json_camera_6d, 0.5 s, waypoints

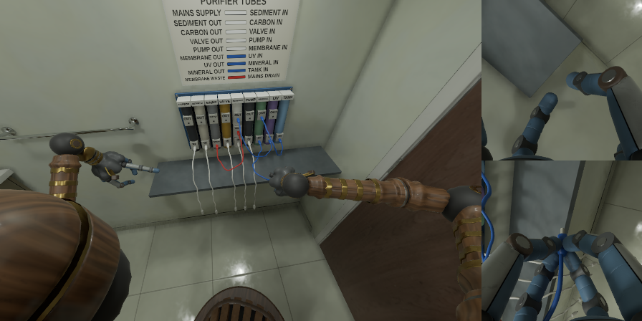R 194 94 797, 7 5 100, -43 90 -2, 9, tips 0 -14 179, 16 0 178, 0 15 179, -13 0 178. L -533 81 790, 21 48 85, 7 86 -50, 24, tips 0 22 179, 146 0 158, 0 -22 179, -146 0 157. Base. Head 15 44. Camera 1587, 0 -72 -70
{"right": {"position": [0.194, 0.094, 0.797], "rotation": [0.899, 0.431, -0.082, -0.433, 0.901, -0.016], "gripper": 0.009, "thumb": [0.000, -0.014, 0.179], "index": [0.016, 0.000, 0.178], "middle": [0.000, 0.015, 0.179], "ring": [-0.013, 0.000, 0.178]}, "left": {"position": [-0.533, 0.081, 0.790], "rotation": [0.975, -0.165, -0.148, 0.070, 0.863, -0.499], "gripper": 0.024, "thumb": [0.000, 0.022, 0.179], "index": [0.146, 0.000, 0.158], "middle": [0.000, -0.022, 0.179], "ring": [-0.146, 0.000, 0.157]}, "base": [0.000, 0.000, 0.000], "head": [0.263, 0.766]}

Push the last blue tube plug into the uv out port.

{"right": {"position": [0.198, -0.045, 0.757], "rotation": [0.985, -0.169, 0.036, 0.160, 0.969, 0.187], "gripper": 0.000, "thumb": [0.000, 0.006, 0.166], "index": [-0.012, 0.000, 0.160], "middle": [0.000, -0.015, 0.158], "ring": [0.013, 0.000, 0.160]}, "left": {"position": [-0.533, 0.080, 0.790], "rotation": [0.975, -0.165, -0.148, 0.070, 0.864, -0.499], "gripper": 0.024, "thumb": [0.000, 0.022, 0.179], "index": [0.145, 0.000, 0.158], "middle": [0.000, -0.023, 0.179], "ring": [-0.145, 0.000, 0.158]}, "base": [0.000, 0.000, 0.000], "head": [0.261, 0.767]}
